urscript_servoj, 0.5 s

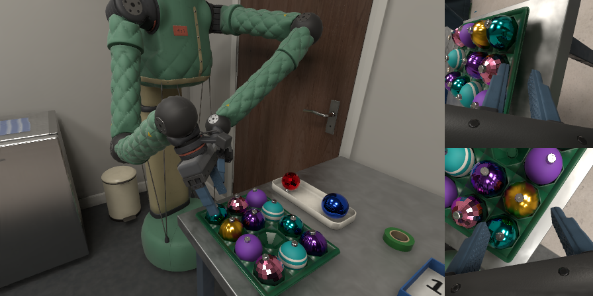R joints 21 17 8 100 31 -101 146, 808 -412 115, 35 24 -90, 56 -83 0, 74. L joints 87 -1 -129 98 4 -51 41, 693 -301 66, 63 -55 -55, -59 11 -80, 24. Torso joints 857. Camera 1166 -737 454, -67 63 -40, 68 73 2
servoj([0.3589, 0.2942, 0.1426, 1.7416, 0.5422, -1.7690, 2.5477]) # right
rq_move(84) # right
servoj([1.5175, -0.0130, -2.2430, 1.7141, 0.0756, -0.8827, 0.7208]) # left
rq_move(199) # left
set_torso([0.857])

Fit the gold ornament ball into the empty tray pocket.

servoj([0.3592, 0.2905, 0.1382, 1.7243, 0.5366, -1.7525, 2.5413]) # right
servoj([1.4771, -0.0291, -2.2253, 1.6294, 0.0769, -0.8372, 0.6889]) # left
